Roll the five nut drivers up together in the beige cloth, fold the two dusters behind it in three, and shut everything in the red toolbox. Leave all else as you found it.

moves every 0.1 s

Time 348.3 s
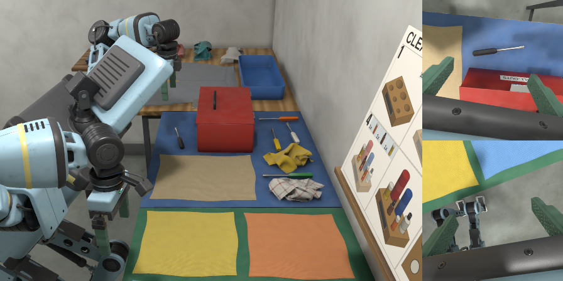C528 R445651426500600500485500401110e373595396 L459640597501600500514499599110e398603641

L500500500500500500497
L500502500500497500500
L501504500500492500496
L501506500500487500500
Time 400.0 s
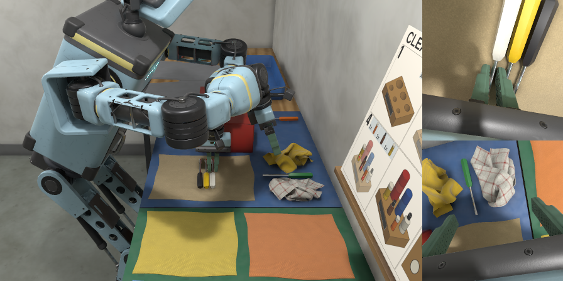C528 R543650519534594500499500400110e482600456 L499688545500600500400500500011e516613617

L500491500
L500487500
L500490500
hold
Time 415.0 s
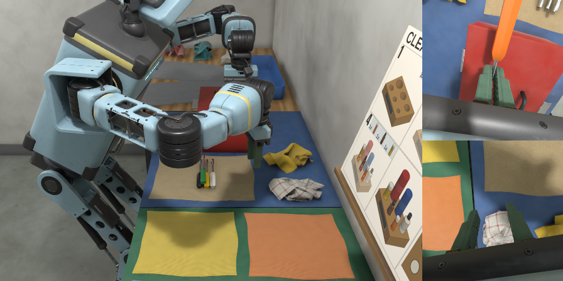C528 R527661510499600500478500597041e479608452 L522646589500600500400500501005e510592663

R511500498500518499500 L486501473e508495477
R510500499500518499500 L484502471
R510499499500517499500 L484502470
R510500499500518499500 L483503470
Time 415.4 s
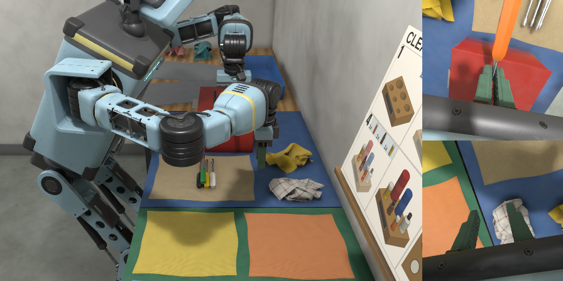C528 R532660509500600500505500600041e480609453 L516647577500600500400500501005e513590652

R509500500500518500500 L484504471
R509500501500518500500 L486505473
R508500501500518500500 L486506475
R508500501500517499500e503497504 L486508477
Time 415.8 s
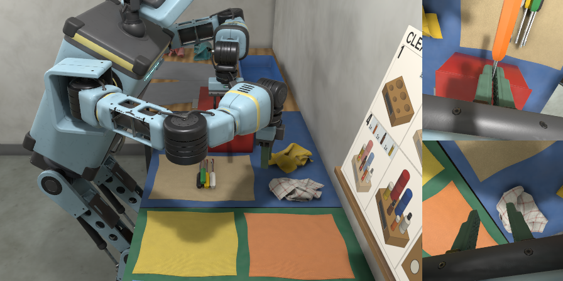C528 R536661509500600500531500595041e482609456 L509649565500600500400500501005e516591640

R508499501500517499500e503496504 L487509478
R507499502500518500500 L489511480
R506500502500518500500 L490512482
R506500502500518500500 L490514485
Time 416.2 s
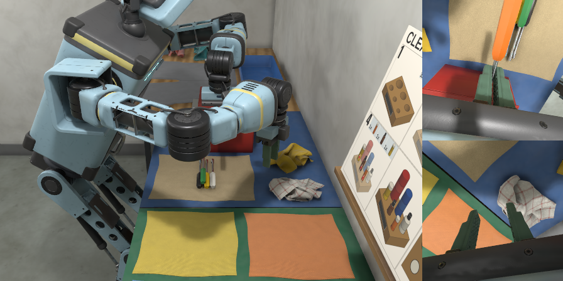C528 R539660510500600500555500583041e483608458 L504653556500600500400500501005e516593630

R505500502500518499500 L491515486
R504500502501518499500 L492516488e500505486
R504500502501517500500 L493517490500500501500
R505500502500518500500 L494517491
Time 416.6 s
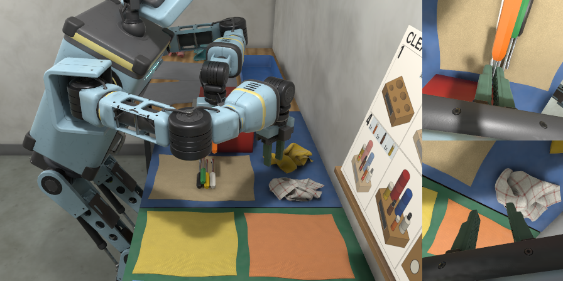C528 R541660510500600500577500563041e484608459 L500661549500600500400500501005e517596624

R505501503500518500500 L495517492
R504500503500518500500 L494517493
R504500503500517500500 L495517493
R504500503500517499500 L496517495
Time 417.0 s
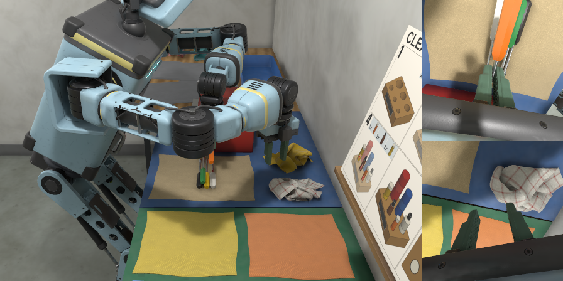C528 R543660512500600500590500543041e486608461 L498667546500600500400500501005e516600619

R504500503500518499500 L497517496
R504500503500517500500 L498515498
R503500503500516500500 L499514499
R502500503500514500500 L500513500
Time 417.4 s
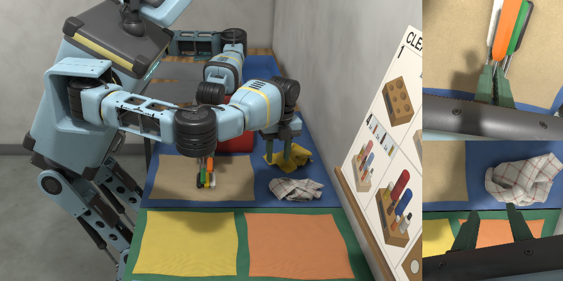C528 R545661513500600500599500516041e487609463 L497675545500600500400500501005e516604618

R502500502500512500500 L499511500
R502500502500510500500 L499509500
R502500502500508499500 L500507500
L500504500
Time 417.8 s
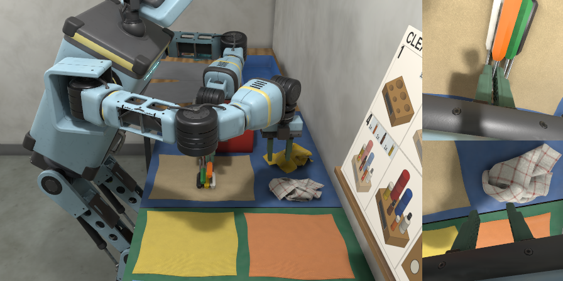C528 R545661514500600500600500502041e488609464 L497679545500600500400500501005e516607617

R500500500500501500500
hold
hold
L500503500
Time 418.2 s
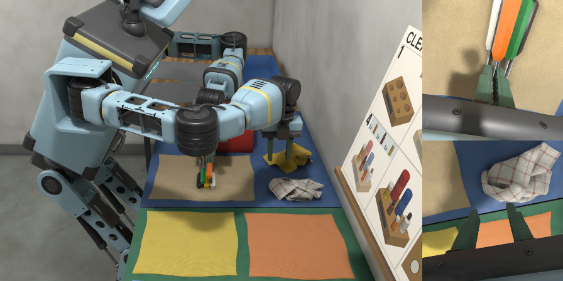C528 R545661514500600500600500499041e488609464 L497680545500600500400500501005e516607617

L500507500
L500509500
L500509500
L500508500
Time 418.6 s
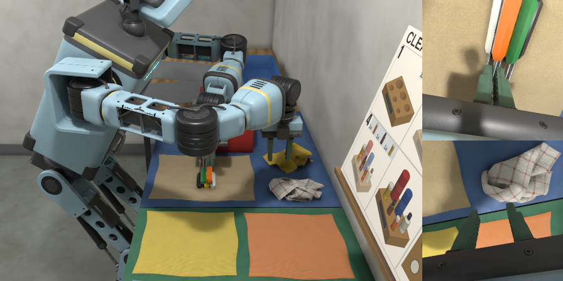C528 R545661514500600500600500500041e488609464 L496683545500600500400500501005e516609617

L500506500
L500503500
hold
hold
L500500500500500500510
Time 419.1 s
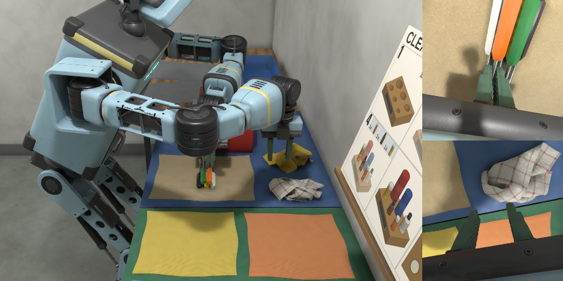C528 R545661514500600500600500500041e488609464 L496685545500600500400500501005e516610617

L500500500500500500506
hold
hold
L500499500
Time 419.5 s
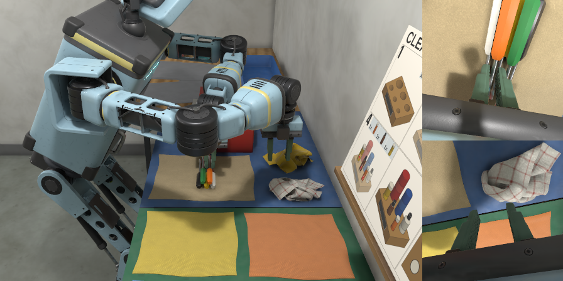C528 R545661514500600500600500500041e488609464 L496685545500600500400500501011e516610617

L500497500
L500493500
L500488500
L501488500
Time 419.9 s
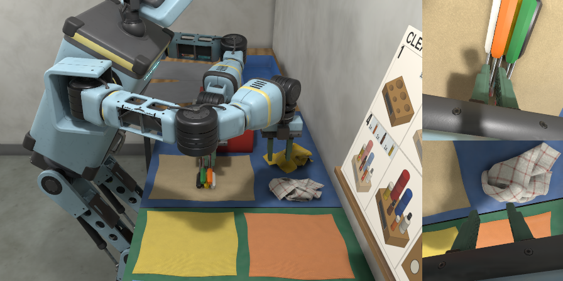C528 R545661514500600500600500500041e488609464 L496682545500600500400500501011e516609617

hold
hold
L499500500
hold
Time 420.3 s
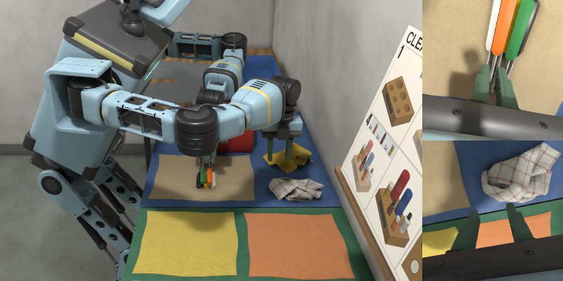C528 R545661514500600500600500500041e488609464 L496680545500600500400500501011e516608617

R499501500 L501495502500500500511
R496503498 L505486504e501488506
R492507497 L512480509500500500513
R487510498 L520480513
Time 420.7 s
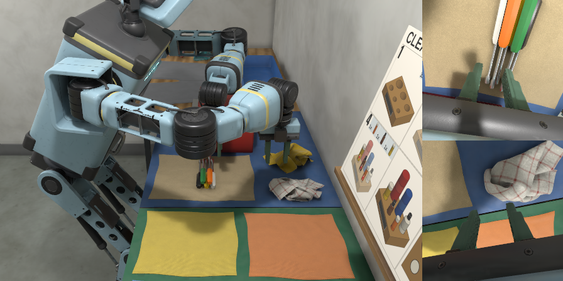C528 R543663513500600500600500500041e487610463 L500674548500600500400500501031e517604620

R482512500e492503488 L528485517500500500505
R478513501 L534492519
R476514501 L536498518500500500503
R478514502 L535502517
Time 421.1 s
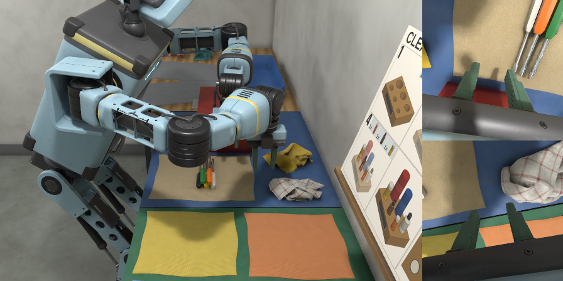C528 R534668514500600500600500500041e483612458 L514671555500600500400500501039e517602630

R481514502 L532505514
R485514502501500500500 L527509511
R488515501 L522512507
R492513501 L517513503
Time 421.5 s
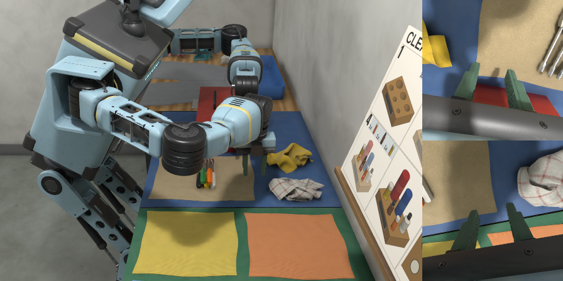C528 R528674514500600500600500499041e480615454 L525675560500600500400500501039e518604635

R495509501 L511510501
L505505501
hold
R500500500 L500500500
hold
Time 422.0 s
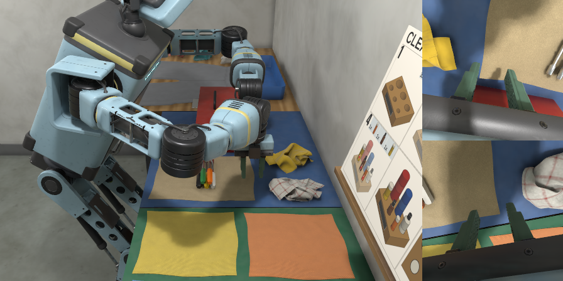C528 R527676515500600500600500499041e480616454 L527677560500600500400500501039e518606634

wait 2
R501500500 L501500500 B499499501
R502500500 L502500500 B498498501
R503500500500501500500 L504500499 B496498502
R504500499 L505500499500501500500 B495497503
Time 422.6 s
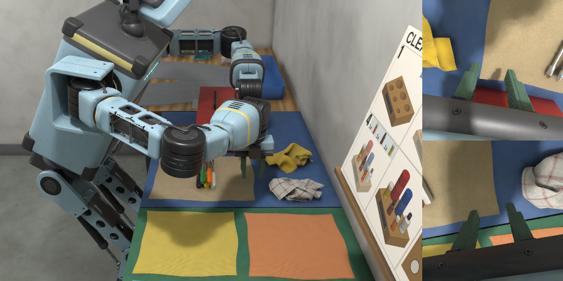C528 R527676514500600500600500500041e480617454 L527677560500600500400500501039e517606634

R506499500500501500500 L507500500 B493496505
R507499500500501500500 L508500499500501500500 B492495506
R507500499500501500500 L509500499 B491494506
R508500499500502500500 L510500499500502499500 B491493507
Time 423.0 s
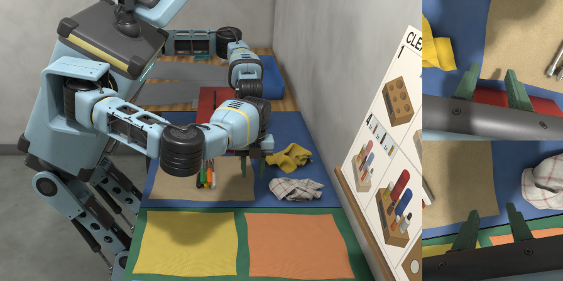C528 R527676515500600500600500499041e479617455 L527677560500600500400500501039e512607633

R509500499 L511500499 B490493508
R510500499500502500500 L513500499500502500500 B488492508
R510500500 L513500499 B487492509
R510499499500502500500 L513500498500502500500 B487491509
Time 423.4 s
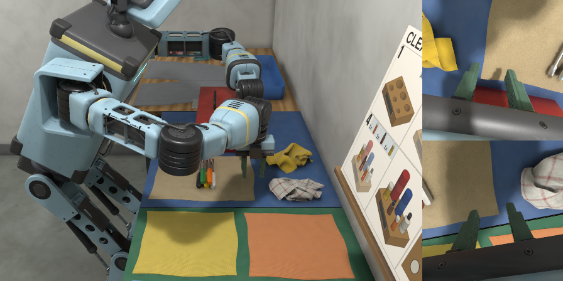C528 R527676515500600500600500499041e478617456 L528677560500600500400500501039e505607632

R512500499 L515500499 B487491510
R512500499500502499500 L515500499500502500500 B486491510
R512500499500502499500 L515500499 B486491510
R511500499500502500500 L514500499500502499500 B486491509
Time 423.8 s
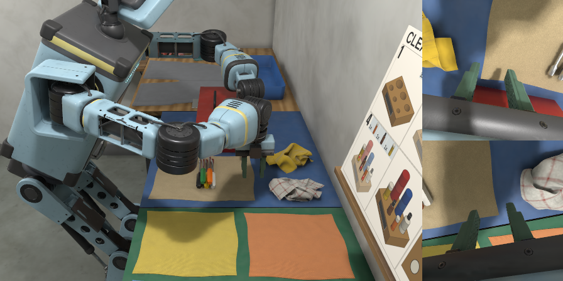C528 R527676515500600500600500499041e476617458 L528677560500600500400500500039e497608629

R511500499500502500500 L514500499500502499500 B487491509
R511500500 L514500499500502500500 B487491509
R511500499500502500500 L514500499500502500500 B487491509
R510500499 L513500499 B488492509
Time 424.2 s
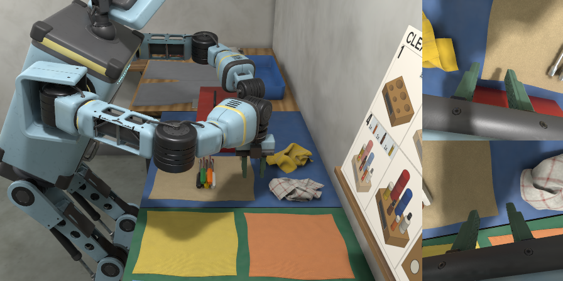C528 R527676515500600500600500499041e475617459 L528677560500600500400500501039e490609625

R509500500500501500500 L512500499500501500500 B489493508
R509500500500501500500 L511501499500502500500 B490493507
R508500499500502500500 L510501499 B491494507
R507500499 L508500499 B492495506
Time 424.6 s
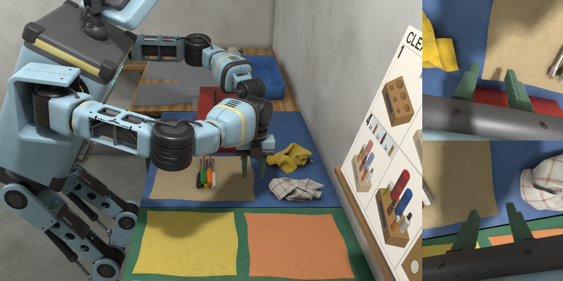C528 R528676515499600500600501499041e474617461 L528677560500600500400500500039e484610621

R506500500500501499500 L507500500499501500500 B493495505
R505500501 L506500500 B494496504
R504500500 L505500499500501500500 B496497503
B498498502
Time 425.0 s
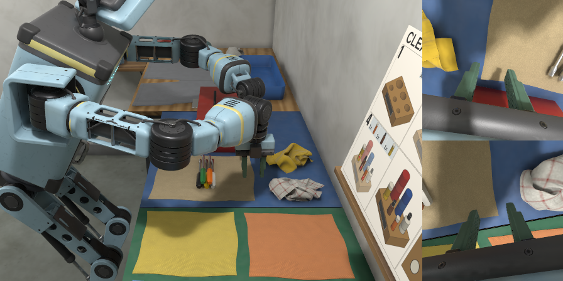C528 R528676515500600500600500500041e473617462 L528677560500600500400500500039e480610619

R501500500 L502501501
hold
hold
hold
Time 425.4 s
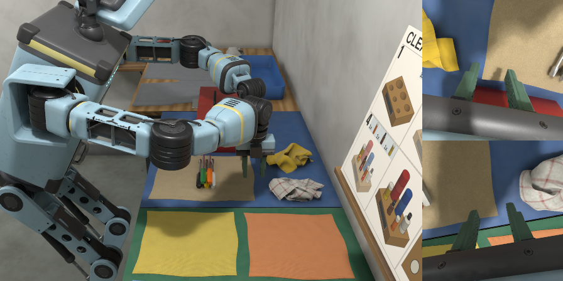C528 R528676515500600500600500500041e473617462 L528677560500600500400500500039e480610619

R496505499 L498505500
R493510498 L495510499
R490514497 L494514499
R490515497 L493514500
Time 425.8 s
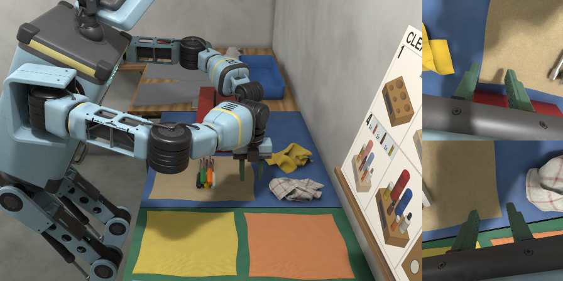C528 R525679514500600500600500500041e472618460 L527680560500600500400500501039e480612619

R490516497 L494514500
R491515497500501501500 L495514500
R494513498 L496513499
R497512499500500500500 L497511500
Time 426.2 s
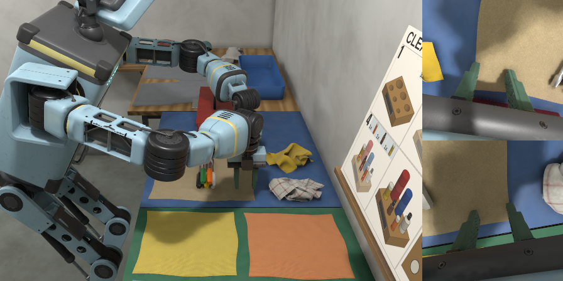C528 R522685513500600500600500499041e470622458 L524686560500600500400500500039e480615620

R499509500 L499509500
R500507500 L500507500
L500504500
L500502500
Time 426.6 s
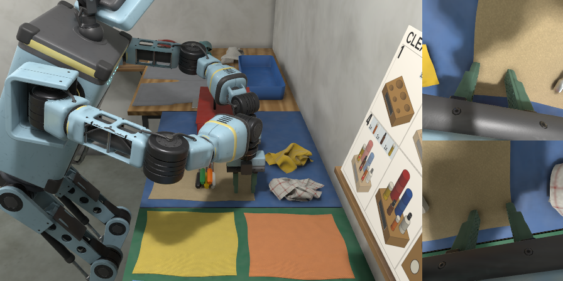C528 R521689513500600500600500499041e470623458 L524689560500600500400500500038e479617620

hold
hold
hold
hold
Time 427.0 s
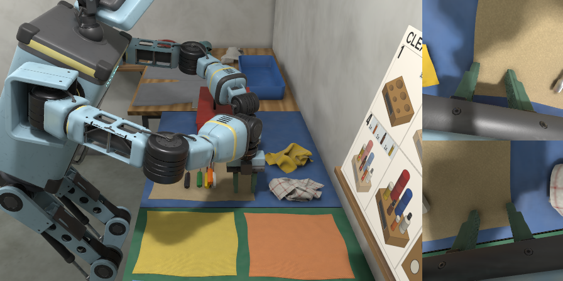C528 R521689513500600500600500499041e470623458 L524689560500600500400500500038e479617620

hold
hold
L498490500
L495478499500501500497
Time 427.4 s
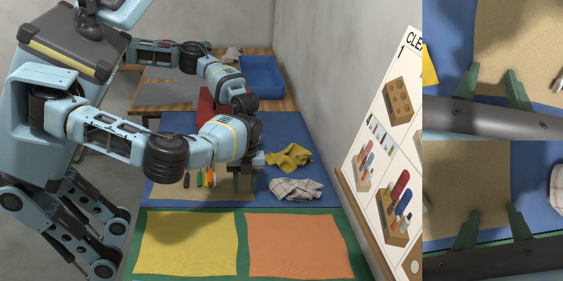C528 R521689513500600500600500499041e470623458 L524688560500600500400500500039e480616620

R500500500 L492468498
L486465496500500500496
L476469493
L466477490
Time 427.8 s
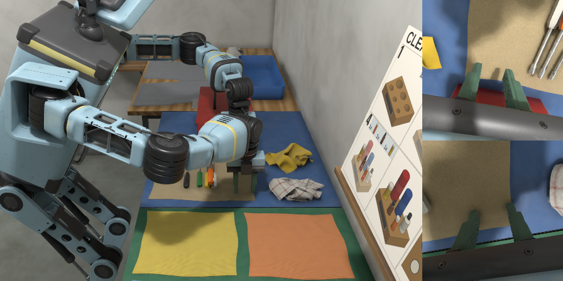C528 R521689513500600500600500499041e470623458 L517674558501600500400501501033e480608624

L459485488500500501500
L456492488500500501496
L455497488e500493500
L456500487
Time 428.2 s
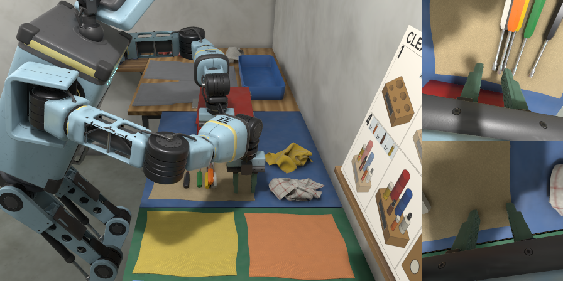C528 R521689513500600500600500499041e470623458 L499670553501600500400501501029e480604627

L458503487
L461506488500500501497
L468512490
L476517491
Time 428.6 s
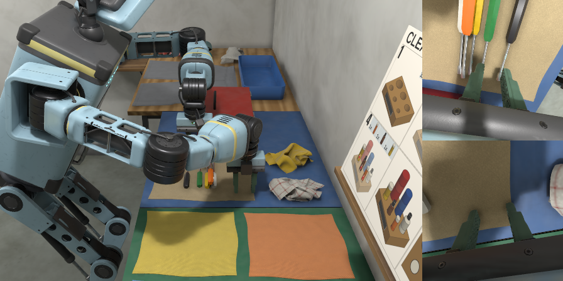C528 R521689513500600500600500499041e470623458 L483673548500600500400500501026e480605624

L484519493
L489518495
L495510497
L498504499
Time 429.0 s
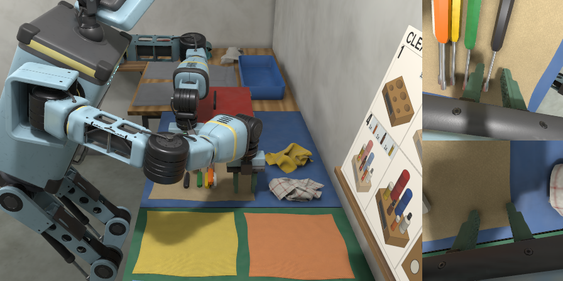C528 R521689513500600500600500499041e470623458 L478680545500600500400500501026e480609621

hold
hold
L506491504500500500503
L513482508500500500505
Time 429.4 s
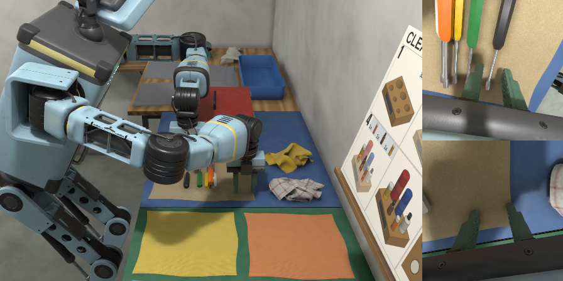C528 R521689513500600500600500499041e470623458 L479679546500600500400500501028e480608621

L522480511
L530485513500500500503
L537490513
L541495513e499495507
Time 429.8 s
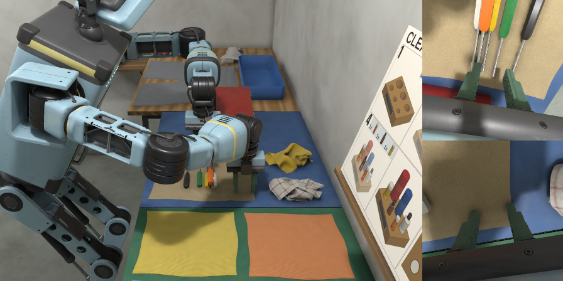C528 R521689513500600500600500499041e470623458 L493671552500600500400500501034e480605626

L543499512
L544501512500500499505
L543504511
L542507511
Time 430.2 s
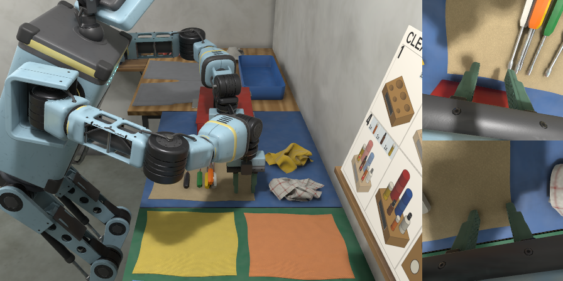C528 R521689513500600500600500499041e470623458 L511672557500600500400500501039e480605626

L538512509
L533517508
L521523504
L511526501
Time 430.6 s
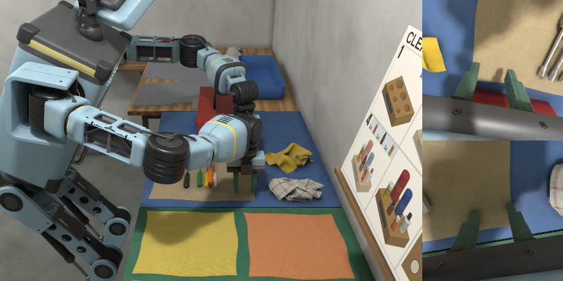C528 R521689513500600500600500499041e470623458 L523680560499600500400499501039e480611622

L504525500
R500501500 L502521500
L501516500
R499502500 L501512500
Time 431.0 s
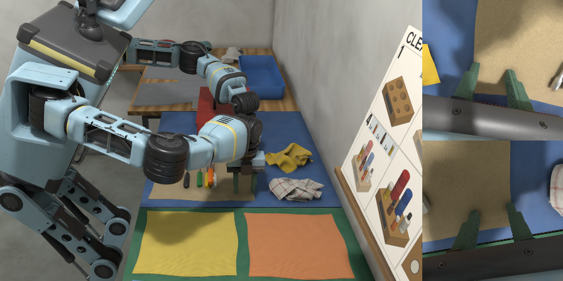C528 R521689513500600500600500499041e470623458 L524688560500600500400500501039e479616620

L500506500
hold
hold
R501501500
R501502500
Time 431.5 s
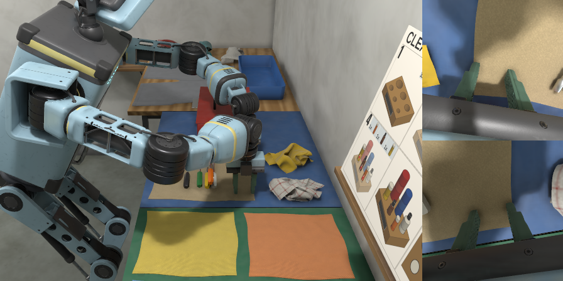C528 R521690513500600500600500499041e470623458 L524689560500600500400500501039e479617620

hold
R500501500
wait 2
R500501500
R500502500500500500494 L499502500500500501495
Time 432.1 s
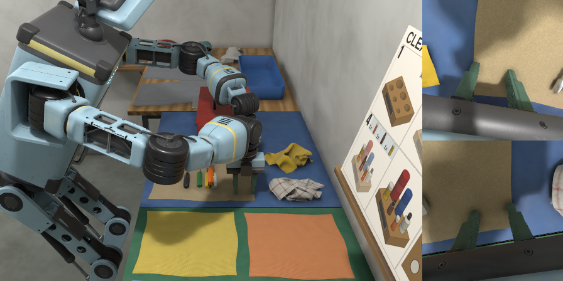C528 R521690513500600500600500499041e470624458 L524689560501600500400501501039e479617620

R499502500 L498502500
R498501500500500500494 L497502500500500500490
R498500500 L496502501
R497500500500500500494 L496502501500500501496
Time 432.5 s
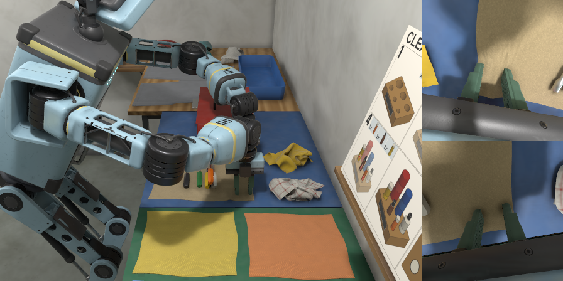C528 R521691513500600500600500499030e470624457 L524689560501600500400501501028e479617621

R497500500 L496502500
R497500499500500500495 L496502500500500501494
R498500499 L496502500
R498500500500500500495 L496502501500500501495
